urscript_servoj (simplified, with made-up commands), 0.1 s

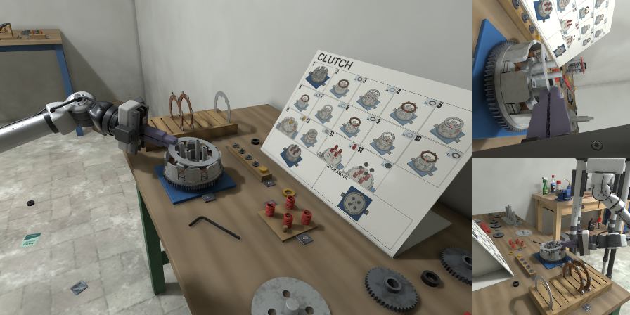R joints -90 50 105 129 -114 -54 -27, 575 -154 85, 4 -98 -20, 1 -20 98, 1. Torso joints 621. Base. Camera 71 -459 392, 83 25 -51, 31 -95 5
servoj([-1.5636, 0.8769, 1.8380, 2.2512, -1.9868, -0.9414, -0.4729])
rq_move(253)
set_torso([0.621])
set_base([0.000, 0.000, 0.0000])

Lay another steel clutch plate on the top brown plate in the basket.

servoj([-1.5688, 0.8723, 1.8486, 2.2452, -1.9836, -0.9425, -0.4630])
rq_move(254)
